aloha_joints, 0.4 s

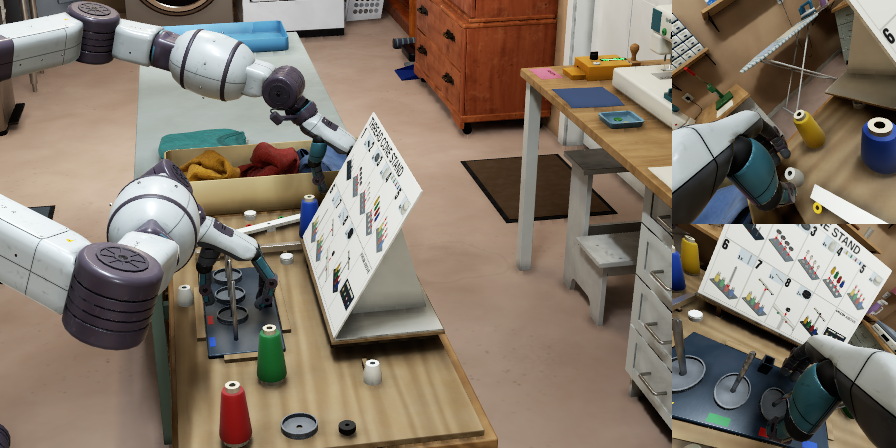R joints 98 39 -91 125 35 -91 97, 620 -42 66, -2 2 -100, 99 -17 -2, 73, tips 21 11 153, 34 104 155, 9 104 155. L joints 113 56 -102 77 88 -37 6, 879 418 78, 0 0 -100, -95 30 0, 39, tips 21 -28 153, 33 -88 155, 9 -88 154. Torso joints 444. Base. Camera 563 -1747 971, 13 90 -41, 99 -15 -2
[1.969, 0.986, -1.782, 1.349, 1.532, -0.652, 0.098, 0.33, 0.021, -0.028, 0.153, 0.033, -0.088, 0.155, 0.009, -0.088, 0.154, 1.717, 0.685, -1.595, 2.183, 0.611, -1.582, 1.695, 0.61, 0.021, 0.011, 0.153, 0.034, 0.104, 0.155, 0.009, 0.104, 0.155, 0.444, 0.000, 0.000, 0.000]

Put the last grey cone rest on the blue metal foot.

[1.970, 0.986, -1.782, 1.350, 1.531, -0.653, 0.099, 0.33, 0.021, -0.028, 0.153, 0.033, -0.088, 0.154, 0.009, -0.087, 0.154, 1.835, 0.698, -1.501, 2.239, 0.781, -1.663, 1.655, 0.59, 0.021, 0.013, 0.153, 0.034, 0.103, 0.155, 0.009, 0.103, 0.155, 0.443, 0.000, 0.000, 0.000]
